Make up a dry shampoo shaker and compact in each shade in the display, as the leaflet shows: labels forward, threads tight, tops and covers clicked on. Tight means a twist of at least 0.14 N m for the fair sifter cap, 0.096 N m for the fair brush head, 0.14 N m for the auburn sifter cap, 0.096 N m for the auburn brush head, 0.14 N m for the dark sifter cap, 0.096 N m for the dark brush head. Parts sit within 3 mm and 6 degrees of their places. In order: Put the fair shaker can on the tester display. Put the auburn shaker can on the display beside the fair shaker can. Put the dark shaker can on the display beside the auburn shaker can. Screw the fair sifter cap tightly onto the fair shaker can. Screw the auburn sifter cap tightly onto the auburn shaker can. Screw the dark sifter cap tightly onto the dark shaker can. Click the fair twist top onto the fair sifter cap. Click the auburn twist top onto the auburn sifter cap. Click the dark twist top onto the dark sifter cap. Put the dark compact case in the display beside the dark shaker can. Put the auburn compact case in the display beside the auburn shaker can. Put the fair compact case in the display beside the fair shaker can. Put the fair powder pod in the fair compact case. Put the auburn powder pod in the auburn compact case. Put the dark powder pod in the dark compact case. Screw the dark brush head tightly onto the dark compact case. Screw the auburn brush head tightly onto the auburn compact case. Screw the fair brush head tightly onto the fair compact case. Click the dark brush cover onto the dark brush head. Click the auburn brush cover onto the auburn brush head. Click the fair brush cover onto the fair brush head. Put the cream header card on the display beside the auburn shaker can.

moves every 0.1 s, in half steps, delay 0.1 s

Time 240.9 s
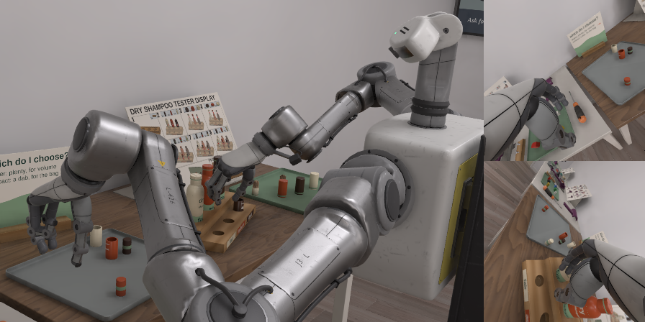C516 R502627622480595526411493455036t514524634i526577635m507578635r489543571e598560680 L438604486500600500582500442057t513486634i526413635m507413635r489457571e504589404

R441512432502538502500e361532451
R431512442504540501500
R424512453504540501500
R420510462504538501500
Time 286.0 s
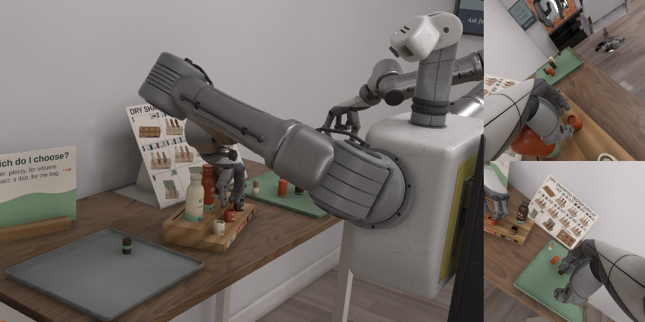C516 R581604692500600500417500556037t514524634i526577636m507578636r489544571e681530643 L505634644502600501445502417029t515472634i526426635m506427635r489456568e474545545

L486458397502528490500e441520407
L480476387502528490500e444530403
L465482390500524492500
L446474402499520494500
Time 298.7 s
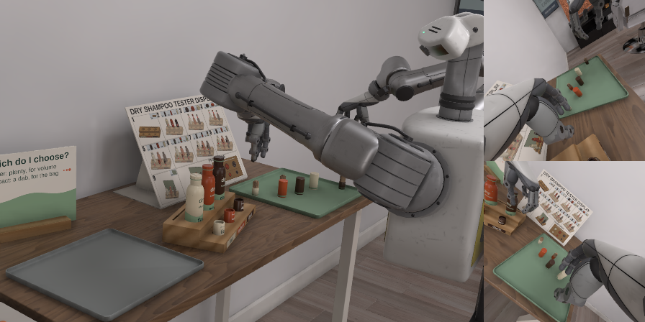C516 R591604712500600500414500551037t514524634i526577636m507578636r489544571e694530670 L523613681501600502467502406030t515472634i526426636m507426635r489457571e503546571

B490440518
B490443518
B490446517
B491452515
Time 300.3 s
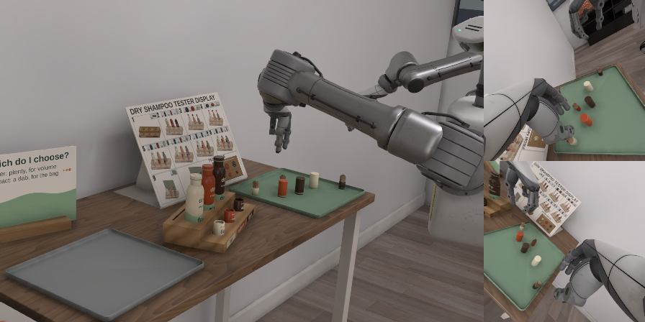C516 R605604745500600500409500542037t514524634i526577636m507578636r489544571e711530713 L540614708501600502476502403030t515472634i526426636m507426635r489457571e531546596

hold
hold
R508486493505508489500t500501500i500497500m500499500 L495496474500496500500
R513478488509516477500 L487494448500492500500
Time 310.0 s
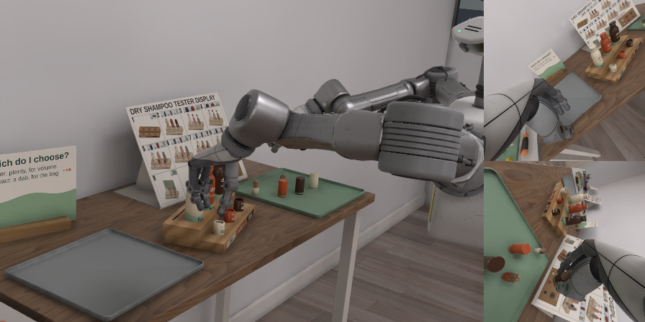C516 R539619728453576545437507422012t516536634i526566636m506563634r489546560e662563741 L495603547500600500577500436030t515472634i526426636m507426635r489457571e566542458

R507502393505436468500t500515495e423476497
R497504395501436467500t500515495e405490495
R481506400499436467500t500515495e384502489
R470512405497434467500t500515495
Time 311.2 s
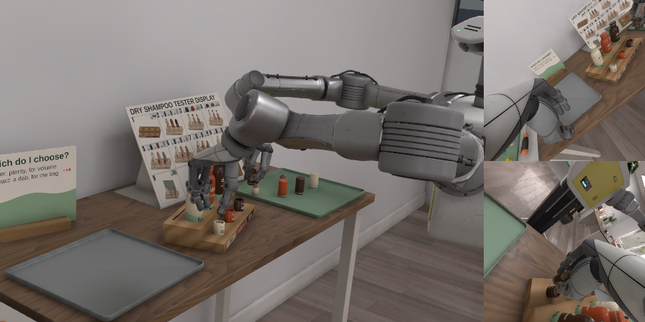C516 R519627674480596481567499426012t516536634i526566636m506563634r489546560e589571715 L495603547500600500577500436030t515472634i526426636m507426635r489457571e566542457

R489512485497486497500t499514495
R495508493498492500500t499514495
R497506497t499514496
R498502498500498500500t499514496
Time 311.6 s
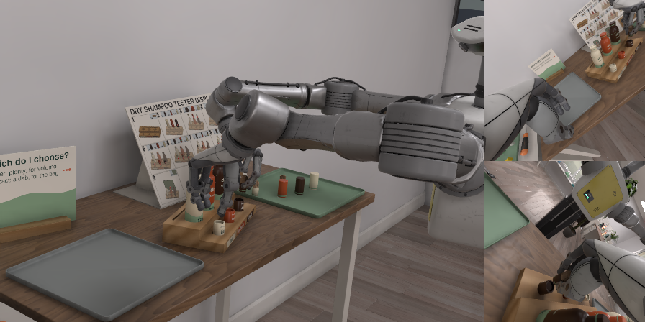C516 R513631667489596473580492441012t516536633i526565636m506563635r489546560e580575705 L496603547500600500577500436030t515472634i526426636m507426635r489457571e566542457

R500500498t499514496
Rt499515495
Rt499515495
Rt499515495
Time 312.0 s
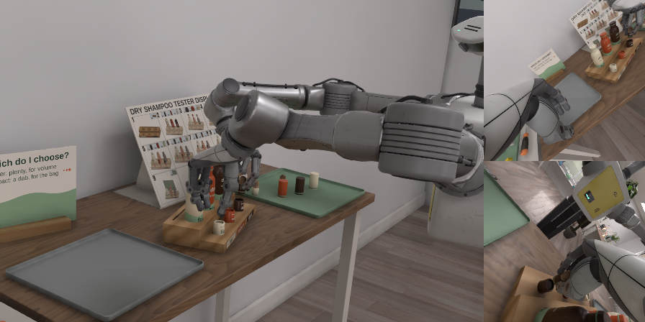C516 R512632667490596472581492442012t516536634i526565636m506563635r489546560e579575704 L495604547500600500577500436030t515472634i526426636m507426635r489457571e566542457

Rt498515495i498488496
Rt498515495
Rt498515495
Rt498515495
Rt498515495
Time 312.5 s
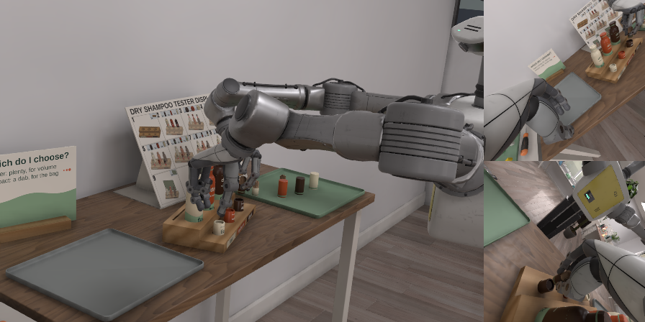C516 R513632667490596473581492442012t516536634i526565636m506563635r489546560e579575704 L495603547500600500577500436030t515472634i526426636m507426635r489457571e566542457

Rt498515495
R504498501t498515495
Rt498515495
Rt498515495
Rt498515495
R502504500t499520493i497486495m500494498
R498514498498500498500t499521492i497485494
R497520497t499522492i497484494m500493497
R497520497498500498500t499522492
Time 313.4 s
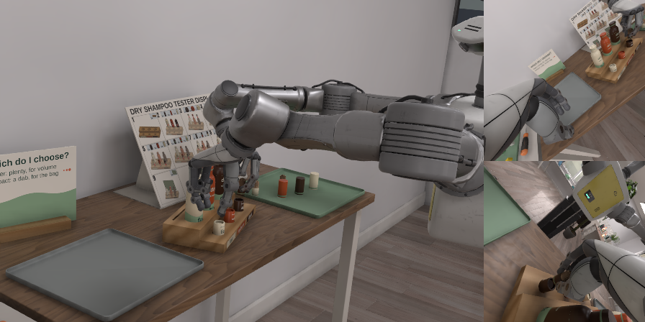C516 R512634666491596472581491442011t516537634i526565636m506562635r489546560e579576703 L496603547500600500577500436030t515472634i526426636m507426635r489457571e566542457

R500516498t499522492
R504514501t499522492
R506508501502514500500t499522492i496484494
R506504501502538500500t499522492e530500539
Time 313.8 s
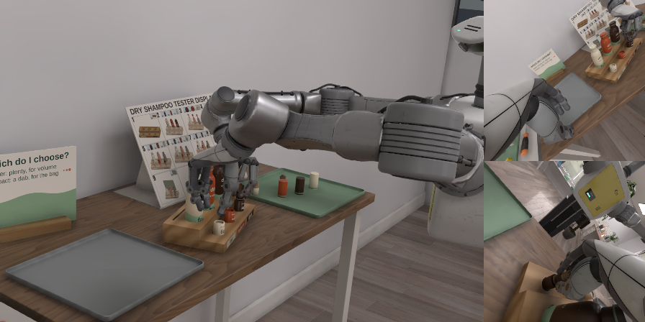C516 R511637666491595472580490441011t516537634i527565636m507562635r489546560e578579701 L496603547500600500577500436030t515472634i526426636m507426635r489457571e566542457

R506504501500562500500t499522492
R508504502498582500500t499522492e576500582
R508504500498594502500t499522492m500494498e589496587
R508504500500598502500t499522492e591480580
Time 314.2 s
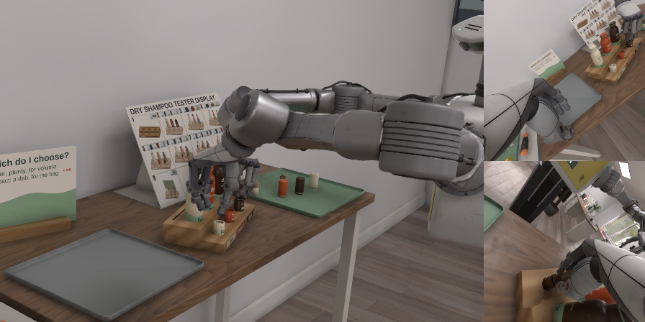C516 R511637666482596478552491415011t516537634i526565636m507562635r489546560e588578713 L496603547500600500577500436030t515472634i526426636m507426635r489457571e566542458

R508504500500596502500t499522492e584468566
R506506499498592502500t499522492e566448545
R504506499497582503500t499522492
R504506499497566503500t499522492e517422506
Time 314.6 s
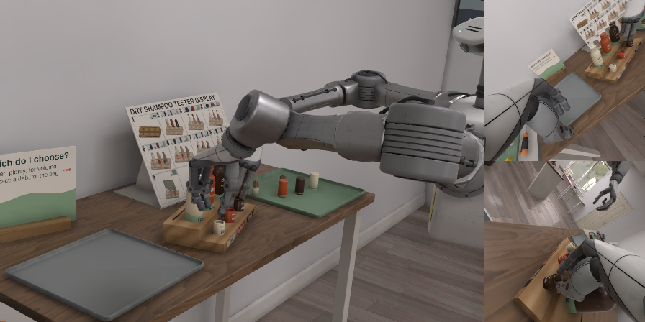C516 R511637666472596498479492403011t516537634i526565636m507562635r489546560e604570727 L496603546500600500577500436030t515472634i526426636m507426635r489457571e566542457

R507506497497554503500t499522492e512450503
R509506496498546502500t499522492e518518512
R510506494498550502500t499522492e524582520
R507508497500568500500t499522492e518620512 L503496503500500500500
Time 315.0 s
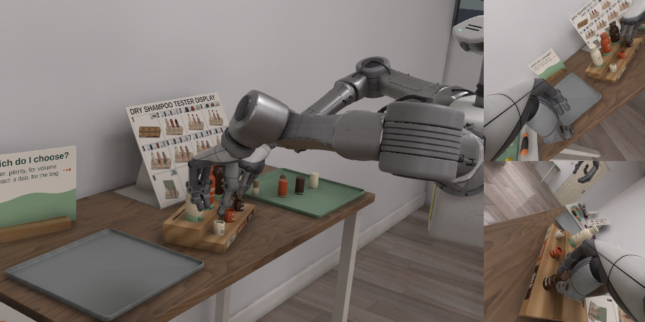C516 R512637666473596508444491418011t516537634i526565636m507562635r489546560e608561729 L495603547500600500577500436030t515472634i526426636m507426635r489457571e565542458

R503508497500584502500t498522492e499620496
R501506496499584504500t498522492e485596484
R500506498501568504500t498522492
R500506498502538502500t498522492
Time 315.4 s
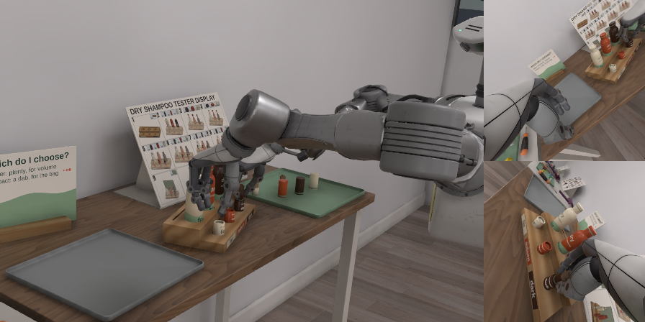C516 R512637666481596521409490459011t516537634i526565636m507562635r489546560e609581729 L496603547500600500577500436030t515472634i526426636m507426635r489457571e566542458

Rt498522492
R504504501t498522492 L503498503
Rt498522492
Rt498522492
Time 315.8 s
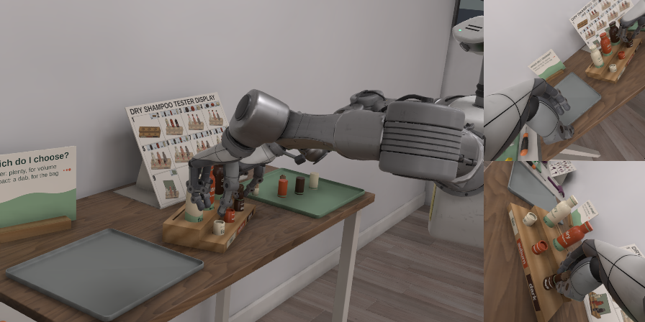C516 R512637666482596523406490469011t516537634i526565636m507562635r489546560e606585727 L496603547500600500577500436030t515472634i526426636m507426635r489457571e566542458

Rt498522492 L502492500t500502500i500498500m500498500
R504500501t498522492 L502470500t499506500i500495500m500494500
R504496501t498522492 L503448507502500500500t499506500i500494500m500493500
R504488501t498522492 L501432525508500500500
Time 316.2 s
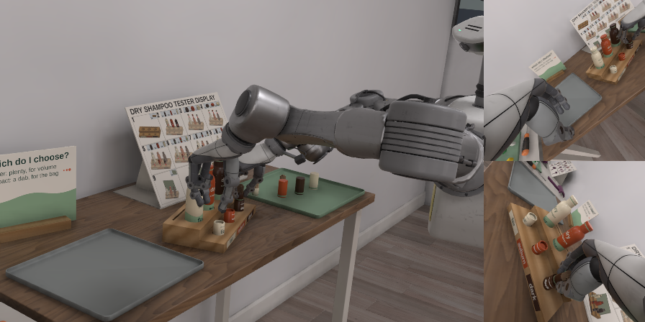C516 R512637666482596523406490468011t516537634i526565636m507562635r489546560e606585727 L495600547500600500577500436037t514476634i526423636m507422635r489457571e566542457

R502478500t498522492 L497438549515500499500
R502470500t498522492m500494497 L494480572522498501500t500501500
R504468501500498500500t498522492 L491530586529498500500
R510470500500484500500t498522492 L492560590533500499500
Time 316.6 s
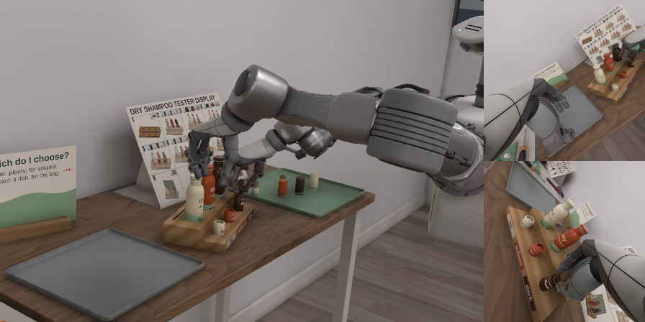C516 R512633666482596523406490468011t516537634i526565636m507562635r489546560e606582727 L494592559500599512577508437043t514479634i526420636m507419635r489457571e563539460

R516472500500466500500t498522492 L493566589535500498500e442496540
R525470499500450500500t498522492 L495568587533498497500
R528468502498438498500t498522492 L500566584531500497500
R528466502498438500500t498522492e533414516 L511572572530500494500
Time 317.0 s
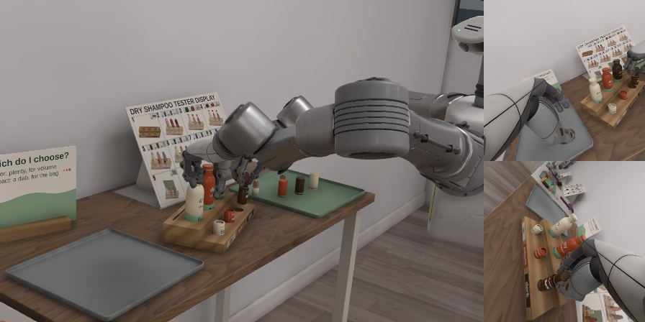C516 R515627665477596518417491444011t516537634i526565636m507562635r489546560e611575731 L491605578501594534578520441044t514479634i526420636m507419635r489457571e551538468

R524468501498442500500t498522492e523414507 L520572560530498492500
R523470499498444500500t498522492 L527572543528496492500
R523470499498446498500t498522492i496483494 L540570523528496492500
R522470501498448498500t498522492 L551572509526496492500
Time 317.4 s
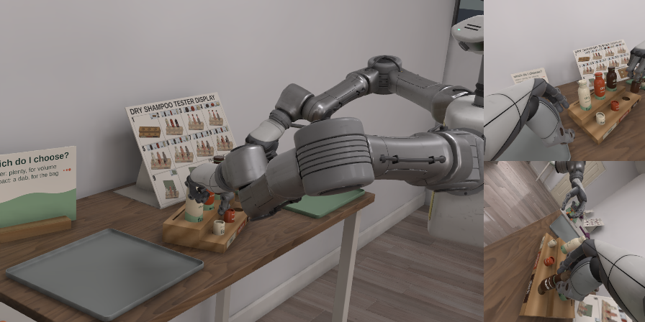C516 R520621665471596507448491415011t516537634i526565636m507562635r489546560e617559733 L495620590505586551580527447044t514479634i526420636m507419635r489457571e540554472

R519474498498456500500t498522492 L560570499527494490500
R515480497498468500500t498522492 L564568490527492488500e536616467
R512488501498478498500t498522492 L569570483528490486500e555626463
R508492500500484498500t498522492 L578576480528488484500e576642462
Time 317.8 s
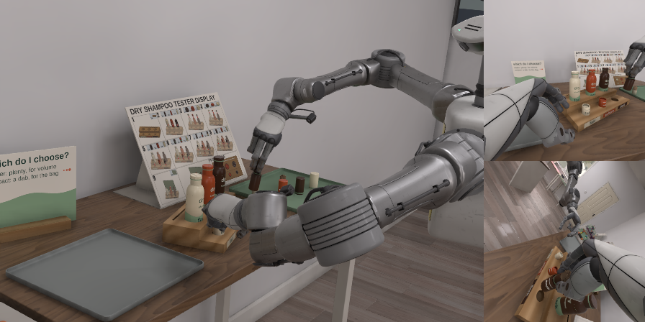C516 R523617665470596498473490404011t516536634i525565636m507562635r489546560e617554732 L507633590507574567585530457044t514479634i526420636m507419635r489457571e544577466

R506494499500490498500t498522492 L583576486531486480500
Rt497518493i498485494m500496498 L586564509533482479500e607676491
R504498501500498500500t496515495i498486495m500498499 L581546541533478479500e604684521
R503498503500498500500t496515495 L561512575533476479500e569666556
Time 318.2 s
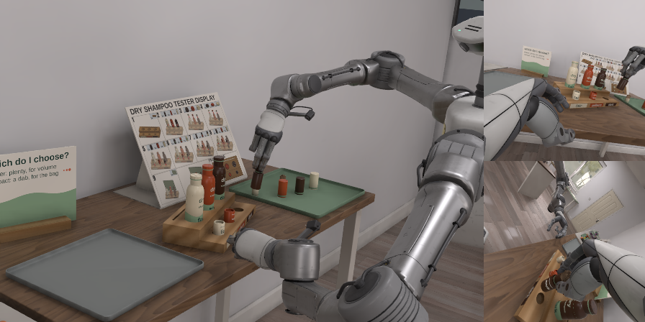C516 R524616664471596497479490403011t516536634i526565636m507562635r489546560e617555732 L523646591508556582593526473044t514479634i526420636m507419635r489457571e562607460

Rt496515495 L538482597533472481500e530640587
Rt496516495m500497499 L524464604533470483500e512630611
Rt496516495 L522460605533466483500e520630633
R502498498t496517495 L522458605532462485500e534630659
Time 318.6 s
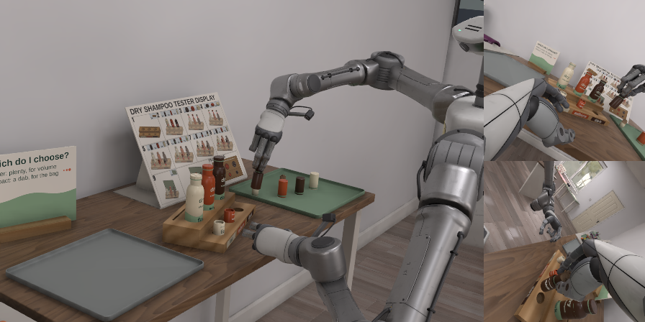C516 R524616665472596496480490403012t516536634i526565636m507562635r489546560e616556732 L530642611496535594599516498044t514479634i526420636m507419635r489457571e572639476

Rt496517494 L521456607531460488500e551620684
Rt496518494i497486495m500496498 L521458607529456490500e566602699
Rt496518494 L519458609528454494500e563572707
Rt496518493i497485494 L513460609525452499500e549540703
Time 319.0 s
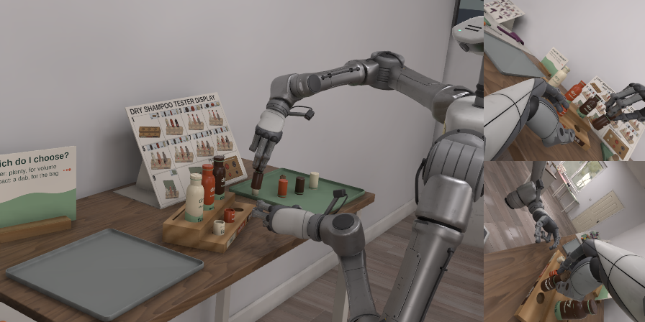C516 R524616665472596496480490403011t516536634i526565636m507562635r489546560e616555732 L532632633470515594595505530044t514479634i526420636m507419635r489457571e582663512

Rt496519493 L508466604522456503500e536514686
Rt496519493 L499476578514470503500e520498633
Rt496519493 L492488547508484502500e504492575
Rt496519493 L489496520504492501500
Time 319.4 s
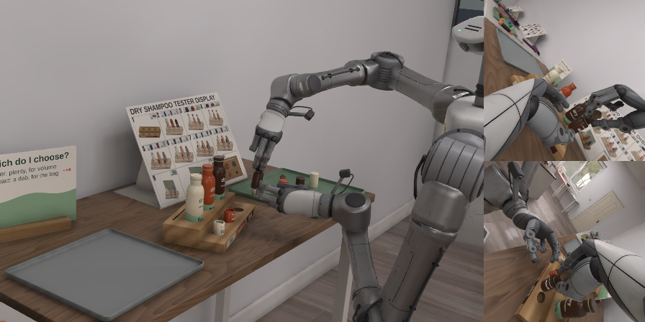C516 R524616665472596496480490403011t516536634i526565636m507562635r489546560e616555732 L532626652446503584584501554044t514479634i526420636m507419635r489457571e590668549

Rt496519493 L494498509
Rt496519493 L497498503
Rt496519493 L499498504500500500500
Rt496519493
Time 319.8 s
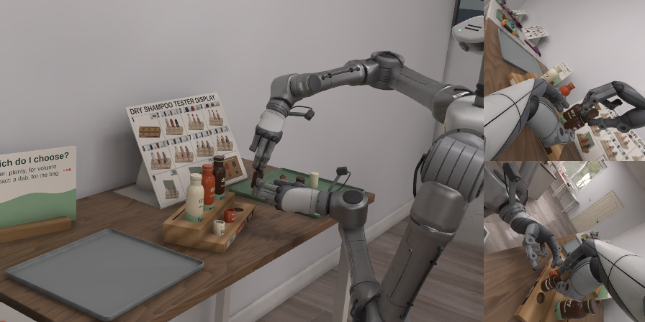C516 R524616665472596496480490403011t516536634i526565636m507562635r489546560e616555732 L530626655443502582582500557044t514479634i526420636m507419635r489457571e589667554

Rt496519493
Rt496519493
Rt496519493
Rt496519493
Rt496519493
R499498496t496519493
R499498494t496519493
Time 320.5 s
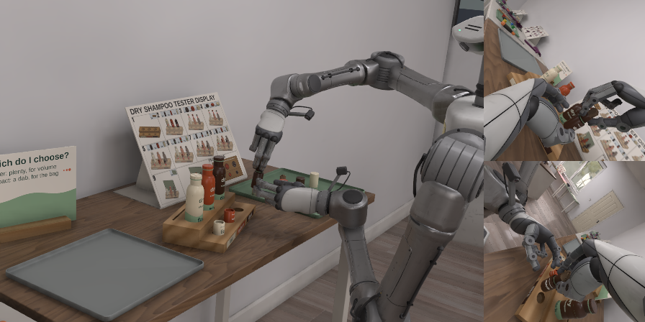C516 R524616665472596496480490403011t516536634i526565636m507562635r489546560e616555732 L530626655443502582582500557044t514479634i526420636m507419635r489457571e589667554

Rt496519493
Rt496519493
Rt496519493
Rt496519493
R498498498501500496500t496519493 L498500502
R497498497500500490500t496519493 L492500510
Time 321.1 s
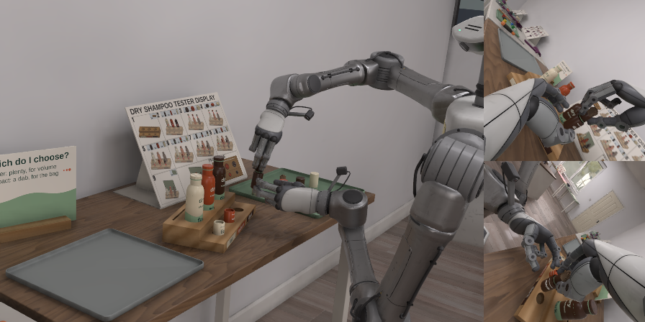C516 R524616665472596496480490403011t516536634i526565636m507562635r489546560e616555732 L530626655443502582582500557044t514479634i526420636m507419635r489457571e589667554

R495498497499500485500t496519493 L484502519
R495498497499500485500t496519493 L478502526
R497498497500500490500t496520493 L480502526e476490523
Rt496520493i497484494m500495498 L485502519e470490516
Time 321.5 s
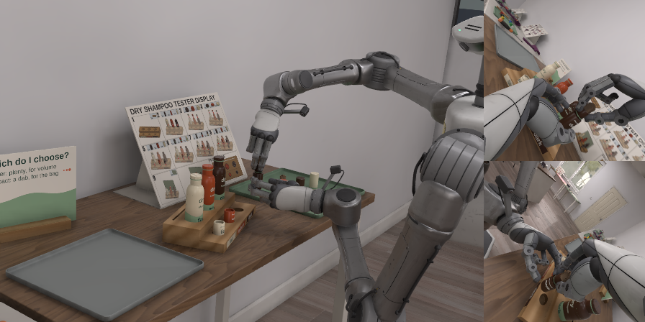C516 R523616664481598496479492403011t516536634i526565636m507562635r489546560e612556730 L526627660443502582582500557044t514479634i526420636m507419635r489457571e588666558

R503496497500500498500t496521493 L492500508e474492508
R503496497t496521493 L496498501e487496505
Rt496521493 Le495498503
Rt496521493
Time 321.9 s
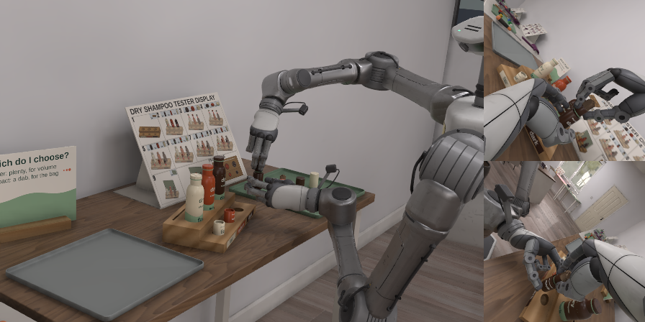C516 R523616665482598496479492403011t516536634i526565636m507562635r489546560e612556730 L524627662443502582582500557044t514479634i526420636m507419635r489457571e583664560

Rt496521493
Rt496521492 Lt501497500i500504500m500504500
Rt496521492 L500498500t501493500i500508500m500507500
Rt496521492 Lt502490500i500510500m500510500
Rt496520493 Lt502489500i500511500m500511500
Rt496520493 Lt501491500i500506500m500505500
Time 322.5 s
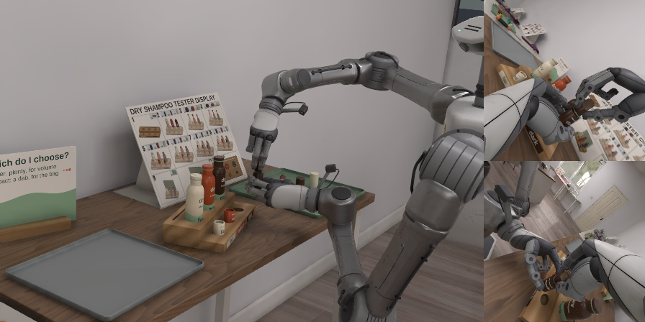C516 R523616665482598496479492403011t516536634i526565636m507562635r489546560e611556730 L524627663443502582582500557030t515473634i526427636m507426635r489457571e583664560

Rt496520493 Lt500501500i500502500m500501500
Rt496520493 Lt501486496i498509497m499507497r500500499
Rt496520493 Lt503470488i497517494m499515493r500500497
Rt495520493 Lt505459481i496523491m499520490
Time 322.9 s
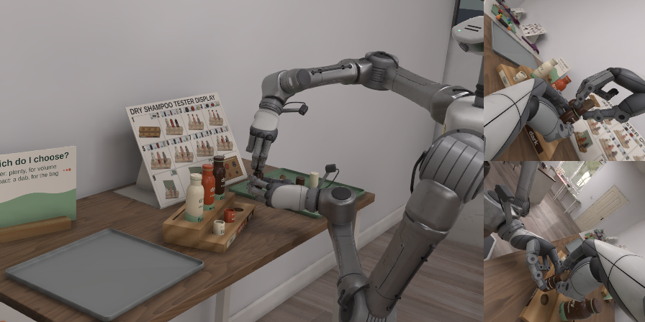C516 R523616665482598496479492403011t516536634i526565636m507562635r489546560e611556730 L524627663443502582582500557023t515470634i526430636m507430636r489457571e583664560

Rt495520493 Lt505460481i497522491r500500497
Rt495520493 Lt505460481i497524491m498521491r500500497
Rt495521493 Lt505461482r500500497
Rt495521492 Lt505461481r500500497
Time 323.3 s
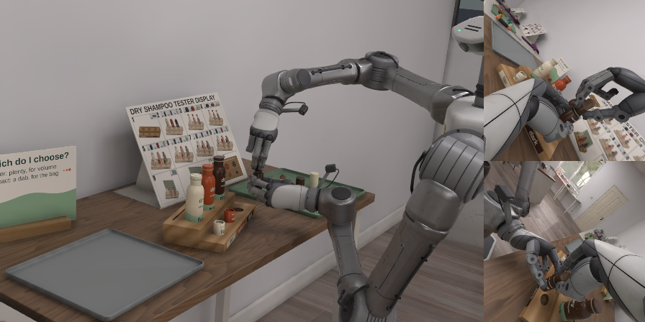C516 R523616665482598496479492403011t516536634i526565636m507562635r489546560e611556730 L524627663443502582582500557020t516467634i527431636m507431635r489457567e583664560

Rt495521492 Lt505461481i495523491r500499497
Rt495521492 Lt504462482i495522491m500519490r500499497
R501498496500514500500t495520493m500496498 Lt504464484i496521492m500518491r500499497
R501500496500540500500t495519493 Lt504464484r500499498
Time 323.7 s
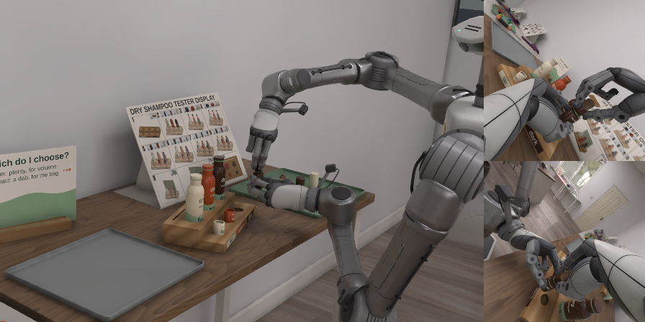C516 R523616665482598496479492403011t516536634i526565636m507562635r489546560e611556730 L524627663443502582582500557020t516468634i526431636m505431635r489456563e583664560

R502498498502558500500t495519493i497485494e521436497 Lt504463483i496522491m500519491
R503498497502564502500t495520493i497484494 Lt504463483r500498499
R503498495500564502500t495520493e515454495 Lt504463483
R506500493500566502500t495519493 Lt504462482i498523491
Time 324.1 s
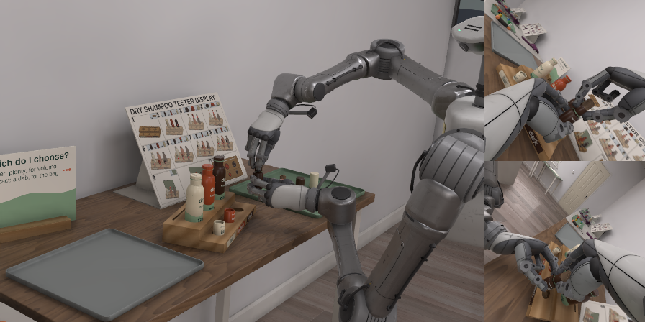C516 R523616665483598503446493416011t516536634i526565636m507562635r489546560e616545730 L524627663443502582582500557020t516468634i525431636m506431635r489454561e583664560

R503500495500574500500t495519493 Lt504461482m500520491
R501500496500582502500t495519493 Lt504460481i497523491
R499500496502590502500t495519493i497485494e461540491 Lt504461482
R499498494502598502500t495520493 Lt503462482i496522491
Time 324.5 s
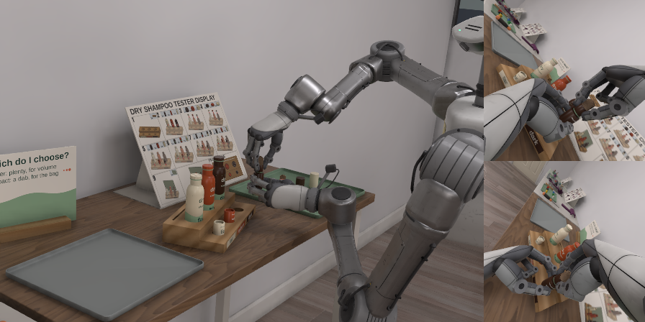C516 R524616665487599511411493454011t516536634i526564636m507562635r489546560e616549731 L524627663443502582582500557020t516468634i526432636m507431635r489453560e583664560

R499498494502602502500t495520493 Lt503462483m498519491
R499498494502600502500t495520493e409504441 Lt503462483
R499498496504588501500t495520493 Lt503463483m499519491
R499498496504574499500t495520493 Lt503463483i496522492
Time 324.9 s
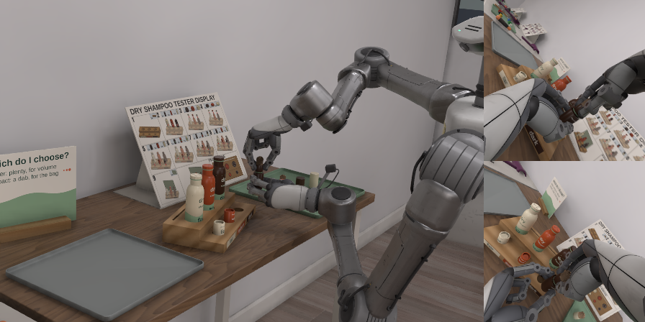C516 R524616664496599516403492523011t516536634i527564635m507562635r489546560e601552723 L524627662443502582582500557020t516468634i526431636m506431635r489453560e583664560

R501498496504546499500t495520493 Lt503463484
R501498496t495520493 Lt503463484
Rt495520493 Lt503463484
Rt495520493 Lt502464484
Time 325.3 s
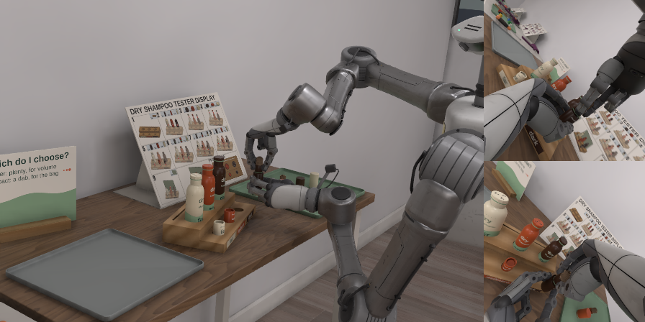C516 R524616664502598518416492554011t516536634i527564635m507562635r489546560e592552716 L524627662443502582582500557020t516468634i525431636m507431635r489453560e583664560

Rt496516495i497488496m500497499 Lt502464484m499518491
R500498498500502500500t498506499i499495499m500499500 Lt502464484
Rt500499500i500501500m500501500 Lt502464484
Lt502464485i498521492
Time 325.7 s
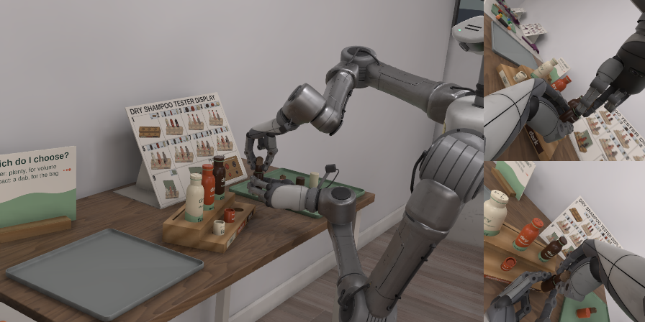C516 R524616664502598518417492555012t516535634i527564636m507562635r489546560e592552715 L524627662443502582582500557020t516468634i525431636m508431635r489453560e583664560

Lt502464485
Rt500500499i500501500m500501500 Lt502464485
Rt500498500i500503500m500503500 Lt502465485
Rt499494500i500508500m500509500r500499503 Lt502465485m498518492
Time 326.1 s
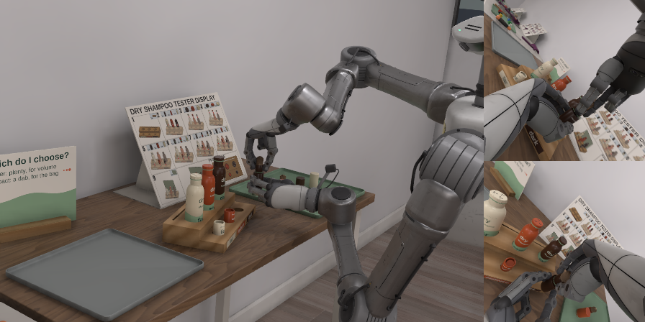C516 R524616664502598518417492555015t516533634i527566636m507564635r489546560e592552715 L524627662443502582582500557020t516468634i526431636m508431635r489453560e583664560

R502500498500496500500t499492500i499507500m500511500r500499506 Lt502465485
R502500498502476498500t499495500m500507500r500499506e517496514 Lt502465485i497520493
R502498498502450498500t500499500i499501500r500499506 Lt502465485
R504498499502426498500t500502500m500499500r500499505 Lt502465485
